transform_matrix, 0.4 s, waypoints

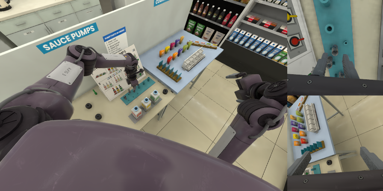R 494 -289 1192, 64 0 -77, -58 -65 -49, 110. L 564 255 865, 0 0 -100, -68 -74 0, 32. Base. Camera 120 21 1581, 47 16 -87, 31 -95 0
right matrix: 0.500 -0.580 0.643 0.494 -0.757 -0.653 0.001 -0.289 0.420 -0.487 -0.766 1.192; gripper: 0.110
left matrix: 0.736 -0.677 -0.003 0.564 -0.677 -0.736 -0.003 0.255 0.000 0.004 -1.000 0.865; gripper: 0.032
base: 0.000 0.000 0.000

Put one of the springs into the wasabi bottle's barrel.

right matrix: 0.500 -0.579 0.643 0.494 -0.757 -0.653 0.000 -0.289 0.420 -0.487 -0.766 1.192
left matrix: 0.736 -0.677 -0.003 0.566 -0.677 -0.736 -0.002 0.255 0.000 0.004 -1.000 0.839
